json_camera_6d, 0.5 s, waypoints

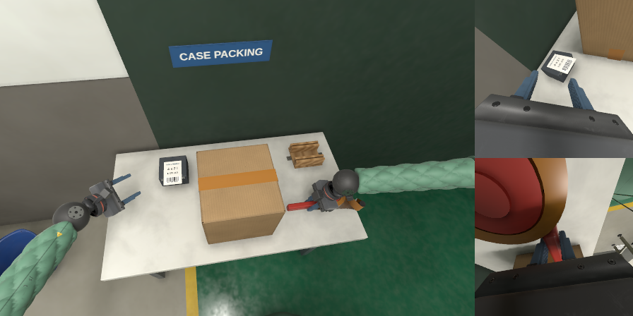R 291 192 986, -37 53 76, 16 85 -51, 22. L -374 98 863, 46 -34 82, 44 89 13, 60. Camera 1014, 3 -53 -85
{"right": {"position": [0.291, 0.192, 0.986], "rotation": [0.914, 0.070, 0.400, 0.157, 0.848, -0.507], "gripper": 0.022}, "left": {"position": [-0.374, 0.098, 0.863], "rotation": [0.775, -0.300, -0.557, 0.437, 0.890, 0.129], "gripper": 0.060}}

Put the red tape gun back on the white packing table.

{"right": {"position": [0.291, 0.225, 1.036], "rotation": [0.920, 0.060, 0.387, 0.163, 0.841, -0.516], "gripper": 0.000}, "left": {"position": [-0.329, 0.103, 0.932], "rotation": [0.846, 0.025, -0.533, 0.195, 0.916, 0.352], "gripper": 0.043}}
